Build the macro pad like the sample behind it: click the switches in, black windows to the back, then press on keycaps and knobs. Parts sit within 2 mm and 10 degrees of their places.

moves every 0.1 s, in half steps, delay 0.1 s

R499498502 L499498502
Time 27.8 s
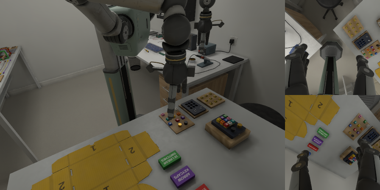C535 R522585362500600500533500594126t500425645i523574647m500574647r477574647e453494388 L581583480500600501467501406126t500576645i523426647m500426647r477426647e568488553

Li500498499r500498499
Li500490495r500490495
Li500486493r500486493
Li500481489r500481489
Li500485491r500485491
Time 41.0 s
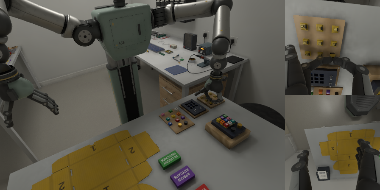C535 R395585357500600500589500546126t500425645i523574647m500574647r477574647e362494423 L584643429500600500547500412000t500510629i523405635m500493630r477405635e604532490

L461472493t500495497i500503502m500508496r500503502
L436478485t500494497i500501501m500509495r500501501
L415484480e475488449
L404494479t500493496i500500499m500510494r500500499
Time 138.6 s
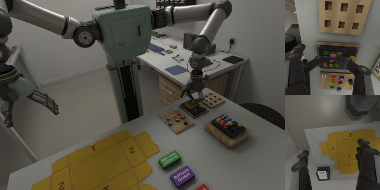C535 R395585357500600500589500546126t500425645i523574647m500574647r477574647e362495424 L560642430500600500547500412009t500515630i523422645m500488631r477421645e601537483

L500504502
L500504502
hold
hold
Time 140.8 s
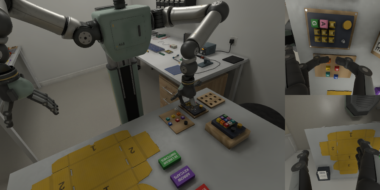C535 R394585357500600500589500546126t500425645i523574647m500574647r477574647e362495424 L542640411500600500546500411013t500516629i523399630m500485631r477404635e584538459

L453522454i500498498r500493494
L470524470i500498498r500497497
L486522487
L497512497
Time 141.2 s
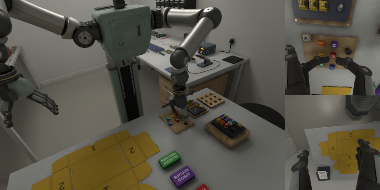C535 R394585357500600500589500546126t500425645i523574647m500574647r477574647e362495424 L532645402500600501546501411013t500516629i523401632m500486631r477398630e575541452

hold
L501500504i500497498
hold
Li500496496
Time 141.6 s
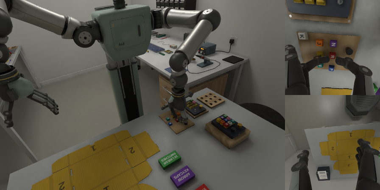C535 R395585357500600499589500546126t500425645i523574647m500574647r477574647e362495424 L532646402500600500546500411013t500516629i523401632m500486631r477398629e575542452

L500500502
L500508502i500498498
L500514502
hold
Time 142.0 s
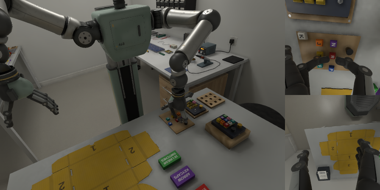C535 R395585357500600500589500546126t500425645i523574647m500574647r477574647e362495424 L532648402500600500546500411013t500516629i523398629m500486631r477398629e575543452

L503502503
hold
hold
hold
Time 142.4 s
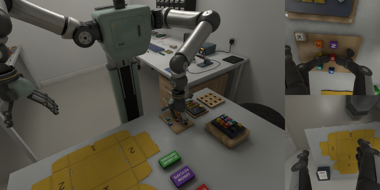C535 R395585357500600500589500546126t500425645i523574647m500574647r477574647e362495424 L532649402500600500546500411013t500516629i523398629m500486631r477398629e575543452

hold
Lt500499500m500502499
Lt500495500m500505500
Lm500505500
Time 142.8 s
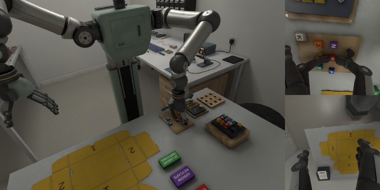C535 R395585357500600500589500546126t500425645i523574647m500574647r477574647e362495424 L532649402500600500546500411012t500516629i523398629m500486631r477398629e575543452

Lt500498500m500502500
Lt500499498i500501501m500505497r500501501
L500500502t500496497i500505504m500508495r500505505
L500498502t500494496i500506505m500511493r500506505
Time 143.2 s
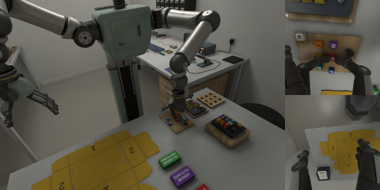C535 R395585357500600500589500546126t500425645i523574647m500574647r477574647e362495424 L532648402500600500546500411010t500515629i523398629m500488631r477398630e575543452

L500492502i500506505r500506505
L500484502t500493496i500506505r500506505
L500478502i500507505m500511494r500506505
L501474506i500507505r500507505
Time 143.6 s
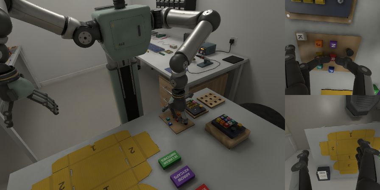C535 R395585357500600500589500546126t500425645i523574647m500574647r477574647e362495424 L532647402500600500546500411010t500515629i523404635m500488631r477404635e575542452

L512470516i500507504
L528466528i500507504
L548470546i500507504r500503502
L564478560i500507504r500503502
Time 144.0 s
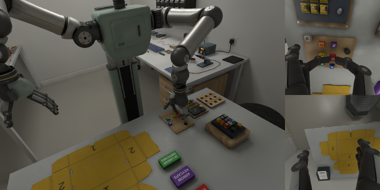C535 R394585357500600500589500546126t500425645i523574647m500574647r477574647e362495424 L535641404500600500546500411010t500515629i523413641m500488631r477411640e579539455

L570488567i500506503
L570498567
L554504552i500503501e537496550
L536508536
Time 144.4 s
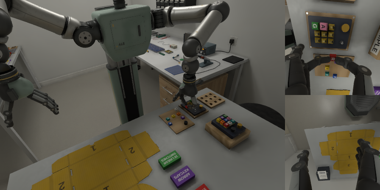C535 R395585357500600499589500546126t500425645i523574647m500574647r477574647e362495424 L551639419500600500546500411010t500515629i523421644m500488631r477414642e594536472

L517512518
L506516507
L502510501
L500506502
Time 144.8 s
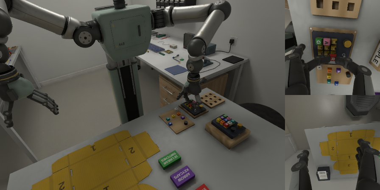C535 R394585357500600500589500546126t500425645i523574647m500574647r477574647e362495423 L554641422500600500546500411010t500515629i523422645m500488631r477414642e595537474

hold
hold
hold
L500502502498498500500
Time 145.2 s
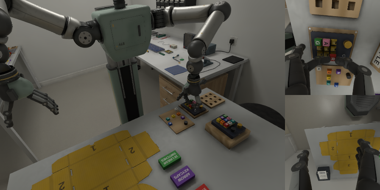C535 R395585357500600500589500546126t500425645i523574647m500574647r477574647e362495424 L554642422500600500546500411010t500515629i523422645m500488631r477414642e595538473

L500504502
L500506502
L500506502
hold
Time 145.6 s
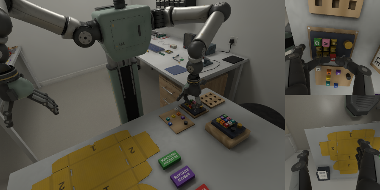C535 R395585357500600500589500546126t500425645i523574647m500574647r477574647e362495424 L554643422500600500547500412010t500515629i523422645m500488631r477414642e596538474

L500500502
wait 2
Lt500496498m500506497
Lt500499500m500501500
Lt500501500m500499500
hold
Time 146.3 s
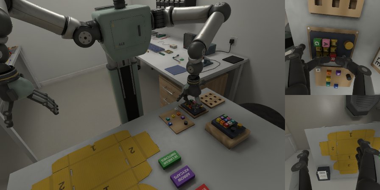C535 R395585357500600500589500546126t500425645i523574647m500574647r477574647e362495423 L554643422500600500547500412010t500515629i523422645m500488631r477414642e595539473

Lt500502500m500498500
Li500497499m500498500r500498499
L500494502t500501500i500487493r500491494
L500482502i500483491
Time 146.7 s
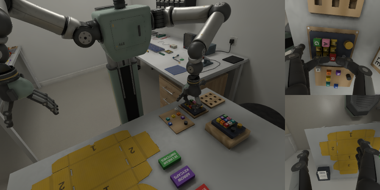C535 R395585357500600500589500546126t500425645i523574647m500574647r477574647e362495423 L554643422500600500547500412013t500517629i523418643m500486631r477411640e595539473

L491476504500498500500i500484490r500489491
L470480505i500488491
L446492507500496500500i500492494r500493494
L426502508500494500500
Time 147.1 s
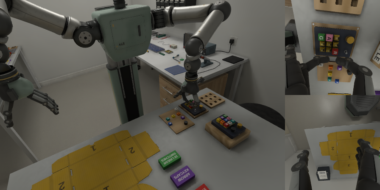C535 R395585357500600500589500546126t500425645i523574647m500574647r477574647e362495424 L550639422500600500548500412014t500517629i523402633m500485631r477404635e595537473

L422516509t500499500i500497498r500494495
L436530508500496500500
L460532506r500496496e476520471
L484522504r500498498e490508486
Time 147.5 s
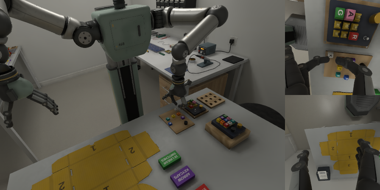C535 R394585357500600500589500546126t500425645i523574647m500574647r477574647e363495424 L535645423500600500551500414013t500516629i523398630m500485631r477399630e588541463

L499510504r500498498
Lr500497497
L501504504
hold
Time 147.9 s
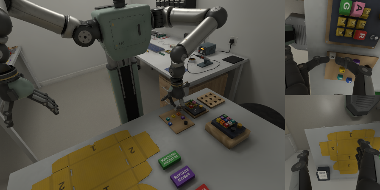C535 R395585357500600500589500546126t500425645i523574647m500574647r477574647e362495423 L534646424500600500551500414013t500516629i523398629m500485631r477400631e587542463

hold
L500504502
L502512501
hold
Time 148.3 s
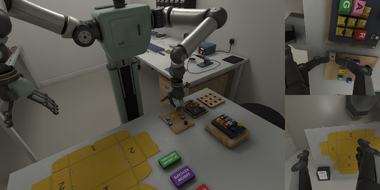C535 R394585357500600500589500546126t500425645i523574647m500574647r477574647e362495423 L534647424500600500551500414013t500516629i523398629m500485631r477400631e587542463

hold
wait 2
Lt500496500m500504500r500498498
Lt500495500m500506500
hold
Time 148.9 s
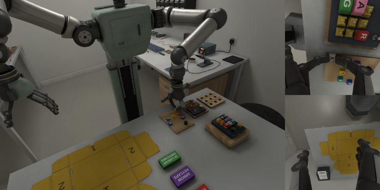C535 R395585357500600500589500546126t500425645i523574647m500574647r477574647e362495423 L535648423500600500551500414010t500514629i523398629m500487631r477400632e587543463

Lt500499499m500503498
Lt500497497i500503503m500507496r500499499
Lt500495495i500506505m500510493r500502502
L500496502t500494495i500506505m500511493r500505504
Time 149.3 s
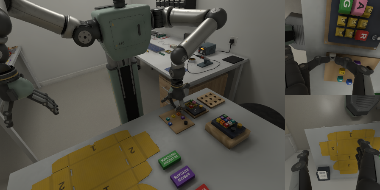C535 R395585357500600500589500546126t500425645i523574647m500574647r477574647e362495423 L535648423500600500551500414009t500514630i523400632m500488631r477402633e587543463

L500490502t500493495i500506505m500512493r500506505
L499484502t500493496i500506505m500511494r500506504
L499484504i500507505r500505504
L513476503
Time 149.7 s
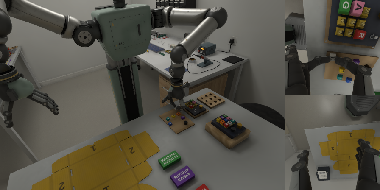C535 R395585357500600500589500546126t500425645i523574647m500574647r477574647e362495423 L534646423500600500551500414009t500514629i523406637m500488631r477410639e587542463

L538462503500502500500
L565458504500504500500i500504503
L588470505500506500500i500505503
L592488504500506500500i500503502r500501500
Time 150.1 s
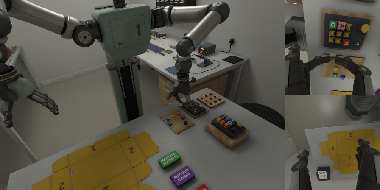C535 R395585357500600500589500546126t500425645i523574647m500574647r477574647e362495423 L547638424500600500549500413009t500514629i523413641m500488631r477411640e594537471

L578502505500504500500
L550510504500504500500i500501500r500502501
L521514503i500500499r500505503
L502514501i500501500r500506503
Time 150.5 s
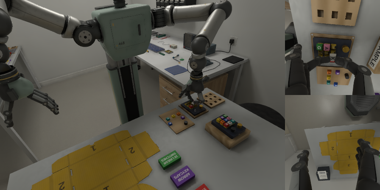C535 R395585357500600500589500546126t500425645i523574647m500574647r477574647e362495423 L558640424500600500546500411009t500514629i523415642m500488631r477412641e598537478

L499510502i500504502
Li500506503r500503502
L500500502r500504502
hold
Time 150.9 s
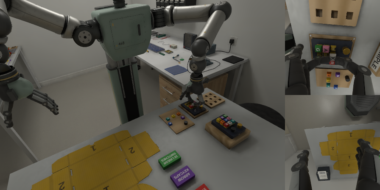C535 R394585357500600500589500546126t500425645i523574647m500574647r477574647e362495423 L558642424500600500546500411009t500514629i523419644m500488631r477418644e598538477

Li500502501r500501500
Lr500501500
L500500502
L500502502
L501504504
L501506504
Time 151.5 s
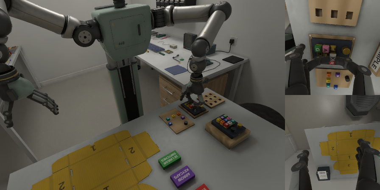C535 R395585357500600500589500546126t500425645i523574647m500574647r477574647e362495423 L558642424500600500546500411009t500514629i523422645m500488631r477422645e598538477

L500506502
hold
hold
hold
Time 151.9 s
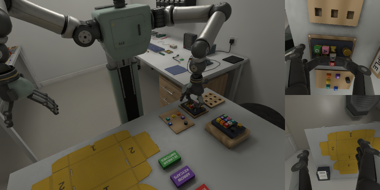C535 R395585357500600500589500546126t500425645i523574647m500574647r477574647e362495423 L558643424500600500546500411009t500514629i523422645m500488631r477422645e598539477

Lt500496498m500506497
Lt500500499m500501500
Lt500501500m500499500
hold
Lt500502500m500498500
Lm500498500
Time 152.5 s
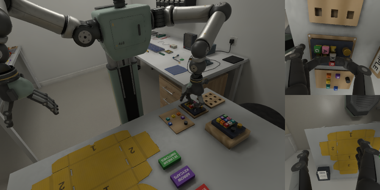C535 R395585357500600500589500546126t500425645i523574647m500574647r477574647e362495423 L558643424500600500547500411010t500515629i523422645m500487631r477422645e598539477

L501494504i500489494r500489494
L501484504i500486492r500486492
L494480500i500483489r500486492e497484497
L484486494i500487491r500488492
